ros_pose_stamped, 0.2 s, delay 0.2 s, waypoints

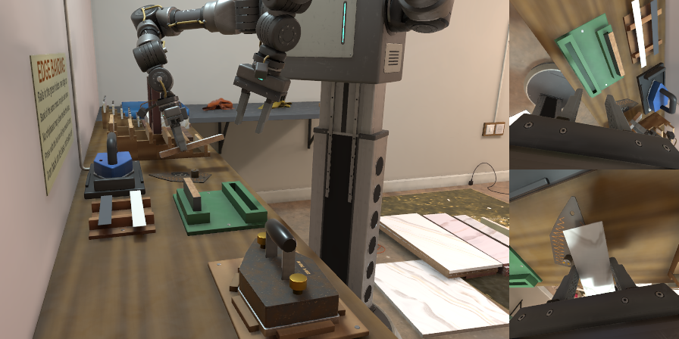R 269 -378 78, -8 30 -95, -59 -78 -19, 54. L 411 -5 208, 8 -29 -95, 25 -92 30, 42. Camera 1179 590 367, -77 -58 -26, -60 80 1
right_pose: {position: {x: 0.2692, y: -0.3780, z: 0.0778}, orientation: {x: -0.940, y: 0.303, z: 0.085, w: 0.130}}
right_gripper: {position: 0.0544}
left_pose: {position: {x: 0.4109, y: -0.0053, z: 0.2078}, orientation: {x: 0.980, y: 0.128, z: 0.021, w: 0.153}}
left_gripper: {position: 0.0423}

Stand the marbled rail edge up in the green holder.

right_pose: {position: {x: 0.2998, y: -0.3273, z: 0.0887}, orientation: {x: -0.945, y: 0.218, z: 0.117, w: 0.217}}
right_gripper: {position: 0.0446}
left_pose: {position: {x: 0.4025, y: -0.0414, z: 0.2026}, orientation: {x: 0.979, y: 0.128, z: 0.021, w: 0.158}}
